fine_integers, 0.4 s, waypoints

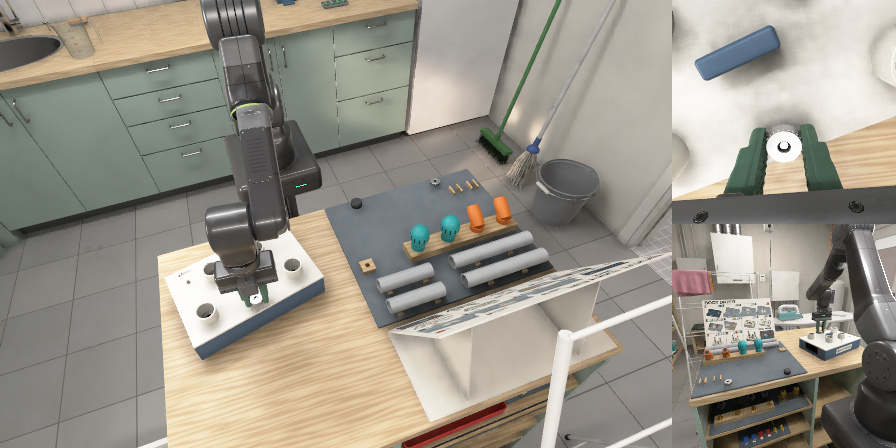R 600 -150 82, 0 0 -100, 10 100 0, 25. Base. Camera 1084 -108 800, -64 19 -74, 33 94 -5
59955,-15025,8234,1520,31365,-8,2539,0,0,0

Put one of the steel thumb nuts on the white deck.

60022,-14837,8034,14667,27782,-22,1189,18,8,-7
